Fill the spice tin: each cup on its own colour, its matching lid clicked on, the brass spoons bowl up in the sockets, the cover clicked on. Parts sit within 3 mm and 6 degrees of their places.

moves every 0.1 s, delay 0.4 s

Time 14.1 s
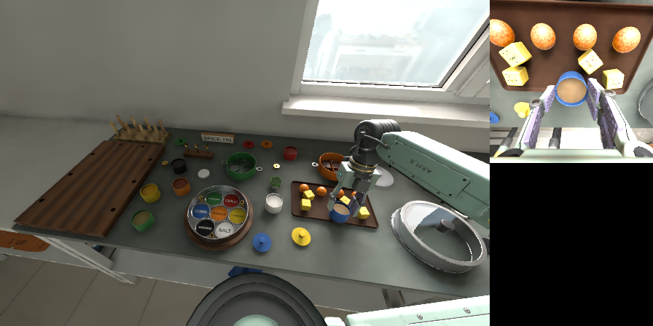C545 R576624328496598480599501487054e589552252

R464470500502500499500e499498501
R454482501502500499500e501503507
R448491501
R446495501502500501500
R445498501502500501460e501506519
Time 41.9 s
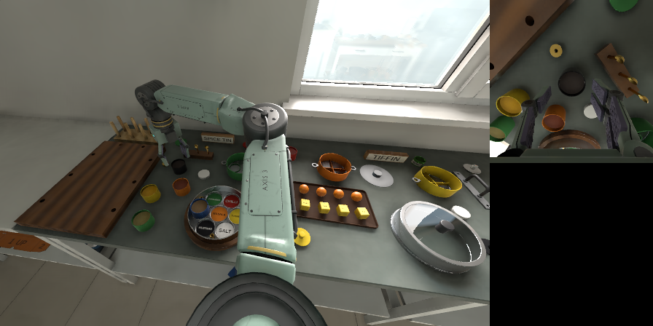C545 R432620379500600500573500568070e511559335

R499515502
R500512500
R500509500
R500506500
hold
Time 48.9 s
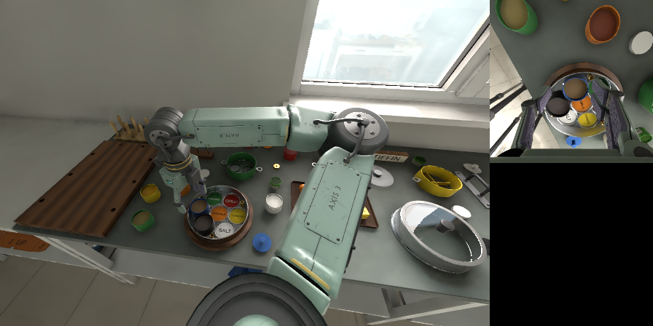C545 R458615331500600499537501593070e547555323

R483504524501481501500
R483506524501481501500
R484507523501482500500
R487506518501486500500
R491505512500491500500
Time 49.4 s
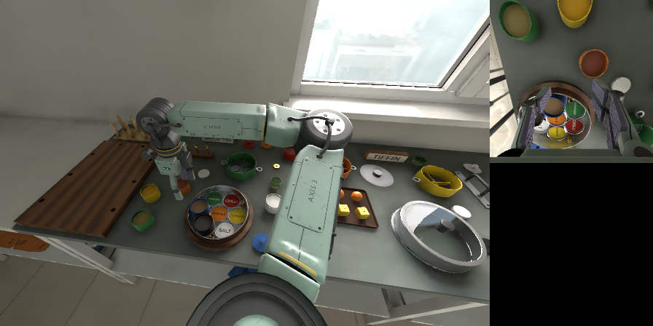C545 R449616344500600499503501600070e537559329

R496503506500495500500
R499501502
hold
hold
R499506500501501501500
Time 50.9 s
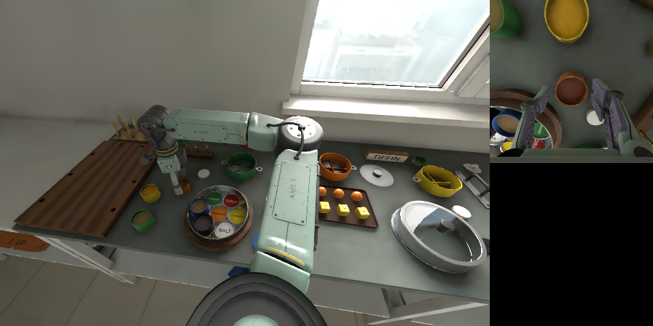C545 R442626353500600500478500597070e530565333

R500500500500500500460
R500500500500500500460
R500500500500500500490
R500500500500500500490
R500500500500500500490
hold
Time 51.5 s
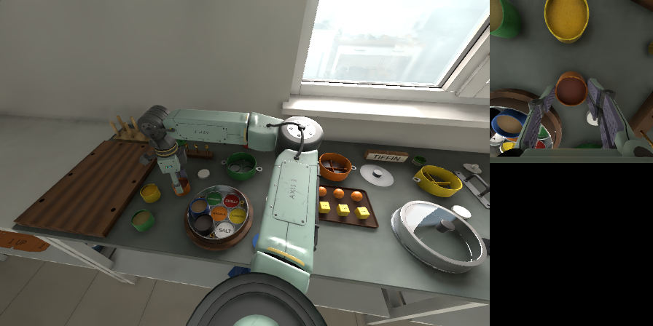C545 R442626353500600500478500597055e530565333

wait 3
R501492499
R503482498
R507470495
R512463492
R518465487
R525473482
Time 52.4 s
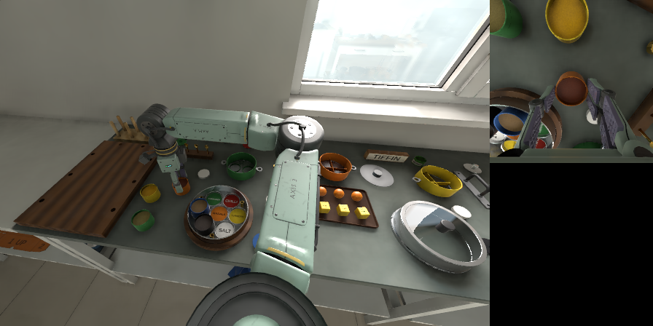C545 R442623353499600500478500597054e531564332

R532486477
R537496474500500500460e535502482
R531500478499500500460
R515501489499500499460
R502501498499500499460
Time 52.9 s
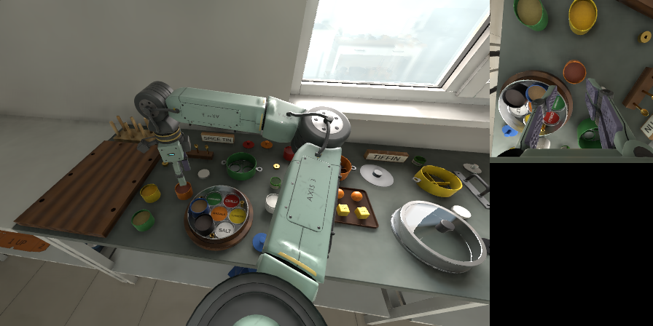C545 R453608345499600501478499598045e542556326

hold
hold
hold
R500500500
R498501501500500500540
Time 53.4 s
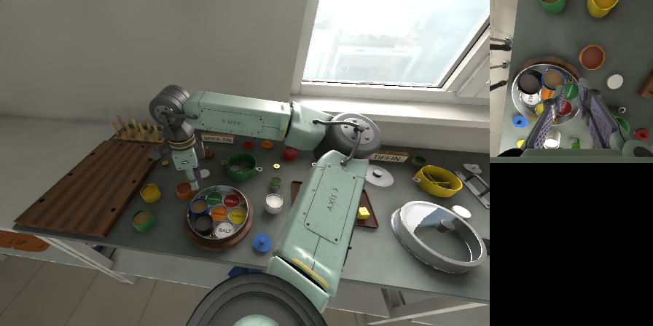C545 R461608339500600500478500598016e550557322

R491505506500500500540
R482512511500500500540
R473520517500500500540
R469525519500499500540
R474522516500499500540
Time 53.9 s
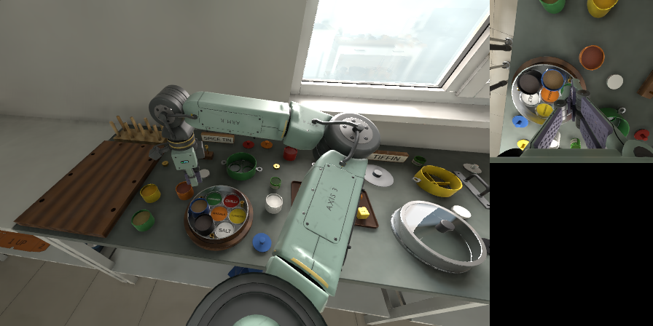C545 R460609341500600500478500598005e548558323

R483515511501500500540
R492507505
R498502502
hold
R500500500
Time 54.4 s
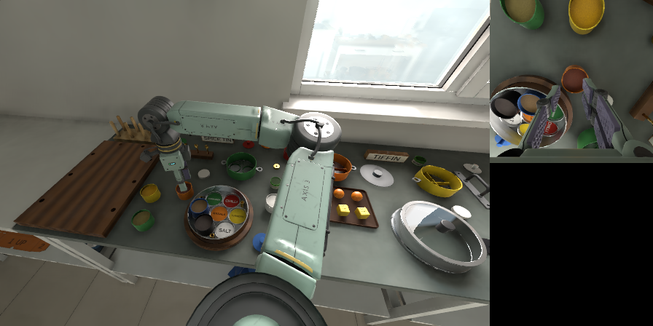C545 R447619348500600499477501597048e535562330

R500503500
R500513500
R500520500
R499519500
R499513500
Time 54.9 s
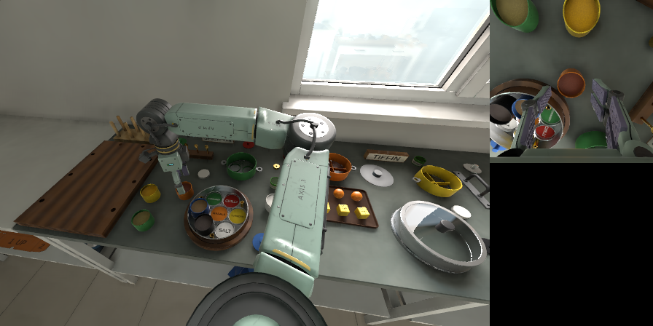C545 R446620349500600500477500597070e535562330

R500508500
R500505500
hold
hold
R500500500500500500460
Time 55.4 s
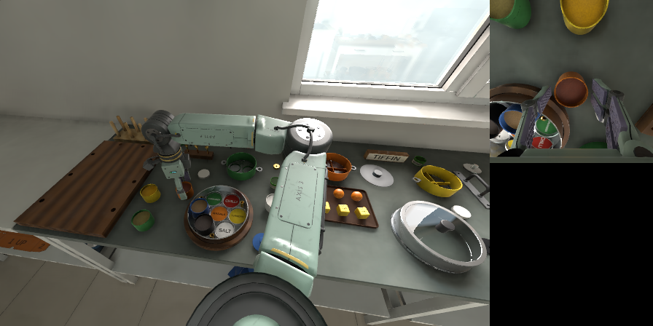C545 R446628349500600500477500597070e535566331

R500500500500500500460
R500500500500500500460
R500500500500500500460
R500500500500500500460
R500500500500500500490
R500500500500500500490
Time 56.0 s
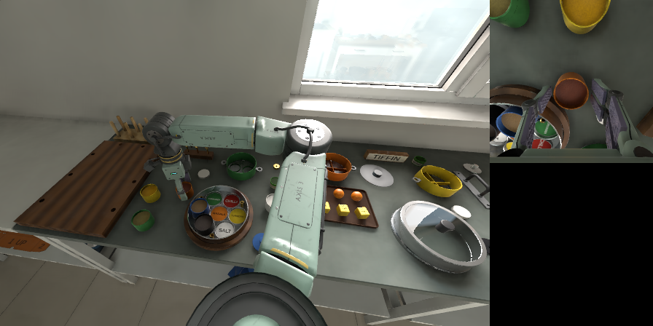C545 R446629349500600500477500597063e535566331

R500500500500500500490
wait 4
R502491499
R504480497
R508467494
R514460491
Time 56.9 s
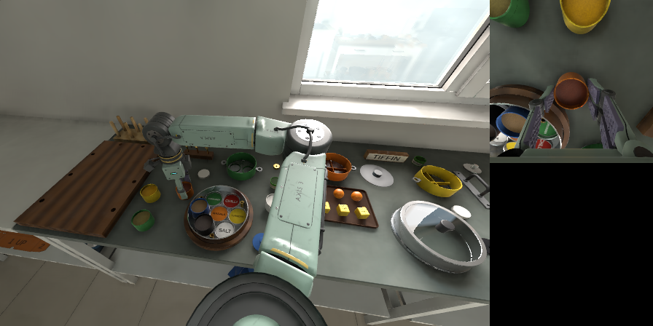C545 R446629349500600500477500597054e535566331

R523464486
R530478480
R537490475
R542499472
R542505471e541511474
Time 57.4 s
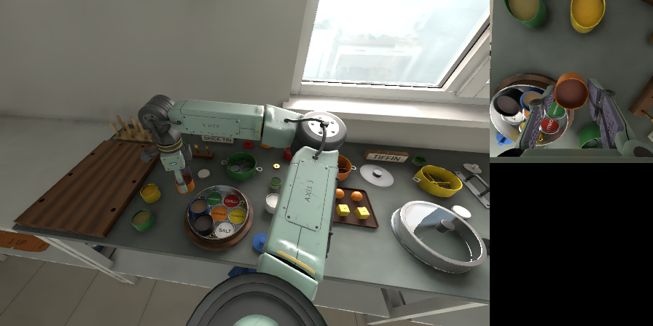C545 R452613345500600501477499597054e541558327

R540508472e540512472
R532508479
R522506485
R511503493
R503501498
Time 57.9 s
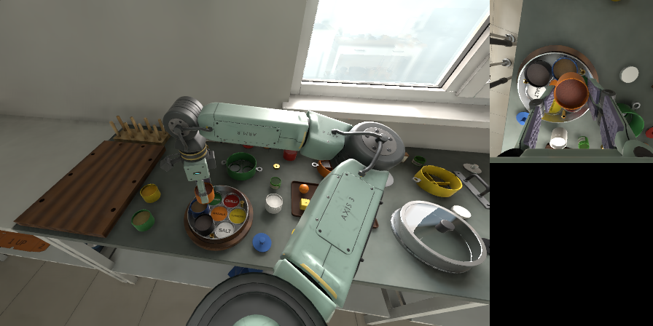C545 R473612331500600501477499597054e562560314

hold
hold
R500509500
R500517500
R500520501
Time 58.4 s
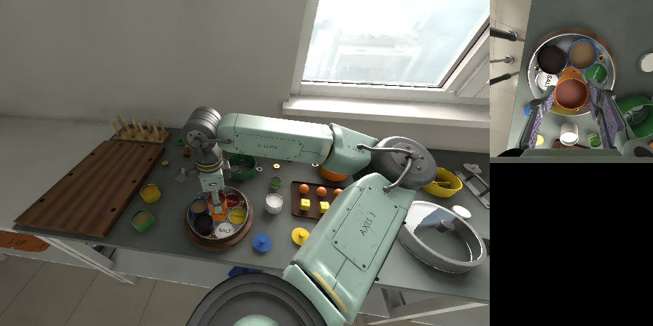C545 R479613327500600500477500597054e567562309

R500519500
R500515500
R500510500
R500509500
R500508500
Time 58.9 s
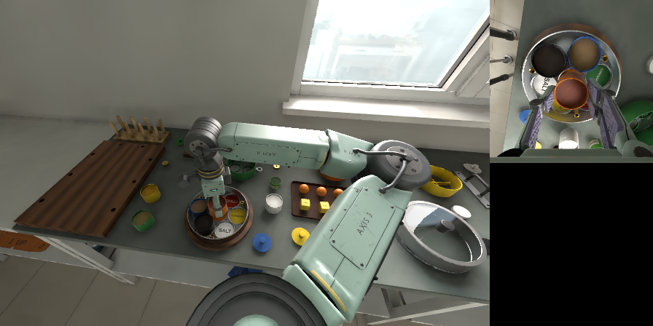C545 R479621327500600500477500597054e568565309

hold
hold
R500501500500500500510
R500500500500500500508
hold
